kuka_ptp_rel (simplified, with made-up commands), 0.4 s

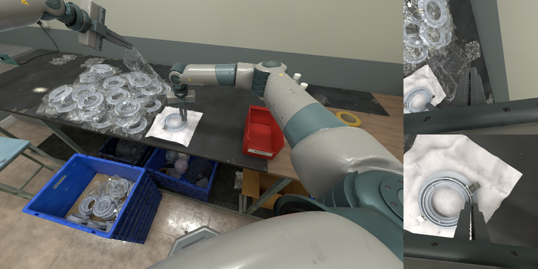R joints 84 27 -92 82 -98 83 72, 701 -150 954, 5 -1 -100, -27 -96 0, 4. L joints 111 22 -108 67 -58 38 77, 866 11 1283, 51 -60 -61, 40 -47 79, 2. Torso joints 784. Camera 130 -28 1504, 60 -24 -77, -37 -93 0

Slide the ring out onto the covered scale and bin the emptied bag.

R: GRIP(4.1)
L: GRIP(0.0)
